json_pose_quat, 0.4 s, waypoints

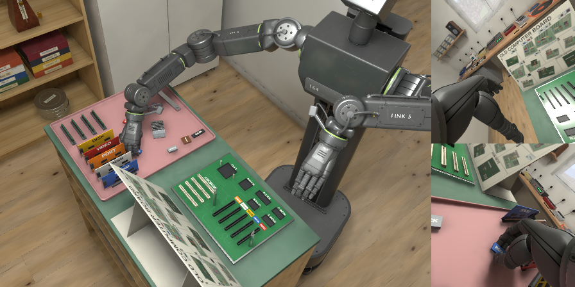R 559 -467 17, 0 0 -100, 91 42 0, 13, tips 13 25 104, 20 51 106, 5 50 106, -8 34 53, -18 33 48. L 515 111 330, 0 0 -100, -100 0 0, 81, tips 13 10 103, 18 -89 104, 3 -90 105, -11 -90 102, -24 -88 86. Base. Camera 1149 266 1202, -52 -36 -78, -61 79 4
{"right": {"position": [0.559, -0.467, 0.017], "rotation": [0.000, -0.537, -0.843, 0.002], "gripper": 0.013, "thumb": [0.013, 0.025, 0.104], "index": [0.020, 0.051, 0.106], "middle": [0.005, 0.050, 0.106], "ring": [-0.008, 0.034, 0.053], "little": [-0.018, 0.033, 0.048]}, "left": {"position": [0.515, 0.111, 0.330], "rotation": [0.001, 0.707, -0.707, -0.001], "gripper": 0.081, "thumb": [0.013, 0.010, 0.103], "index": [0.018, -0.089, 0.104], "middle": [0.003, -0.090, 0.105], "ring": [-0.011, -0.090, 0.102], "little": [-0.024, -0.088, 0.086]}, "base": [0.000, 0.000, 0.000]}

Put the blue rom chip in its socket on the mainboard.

{"right": {"position": [0.532, -0.451, 0.043], "rotation": [0.000, -0.534, -0.845, 0.001], "gripper": 0.000, "thumb": [0.014, 0.031, 0.103], "index": [0.020, 0.048, 0.105], "middle": [0.005, 0.047, 0.105], "ring": [-0.008, 0.034, 0.051], "little": [-0.018, 0.033, 0.046]}, "left": {"position": [0.515, 0.112, 0.330]}, "base": [0.000, 0.001, 0.000]}
